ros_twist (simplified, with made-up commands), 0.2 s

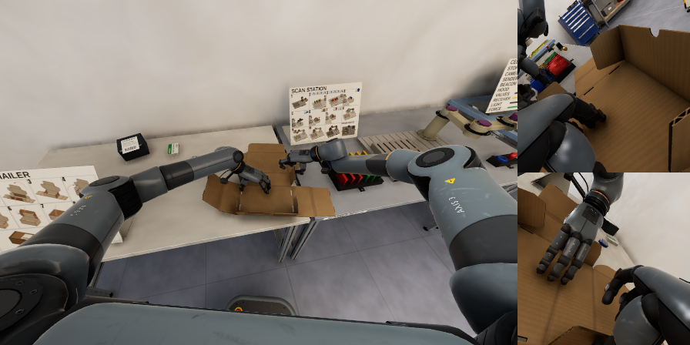R 660 -105 63, 7 22 -97, 28 93 23, 29, tips 17 15 108, 27 77 109, 6 44 75, -13 40 67. L 573 54 16, 0 -3 -100, -3 100 -3, 96, tips 17 12 121, 29 -104 124, 6 -109 125, -18 -107 121. Base. Head 4 50. Camera 124 6 665, 65 4 -76, 6 -100 0

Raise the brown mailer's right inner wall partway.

right_twist: {linear: {x: -0.025, y: -0.071, z: 0.084}, angular: {x: -0.05, y: -0.02, z: 0.04}}
right_gripper: {position: 0.028}
right_thumb: {thumb_x: 0.000, thumb_y: 0.000, thumb_z: 0.000}
right_index: {index_x: 0.000, index_y: 0.000, index_z: 0.000}
right_middle: {middle_x: 0.000, middle_y: 0.000, middle_z: 0.000}
right_ring: {ring_x: 0.000, ring_y: 0.000, ring_z: 0.000}
left_twist: {linear: {x: 0.001, y: 0.002, z: 0.003}, angular: {x: 0.00, y: 0.00, z: 0.00}}
left_gripper: {position: 0.087}
left_thumb: {thumb_x: -0.004, thumb_y: 0.020, thumb_z: 0.002}
left_index: {index_x: 0.000, index_y: 0.000, index_z: 0.000}
left_middle: {middle_x: 0.000, middle_y: 0.012, middle_z: -0.003}
left_ring: {ring_x: 0.000, ring_y: 0.000, ring_z: 0.000}
cmd_vel: {linear: {x: 0.000, y: 0.000}, angular: {z: 0.00}}
head: {pan: 0.00, tilt: 0.00}
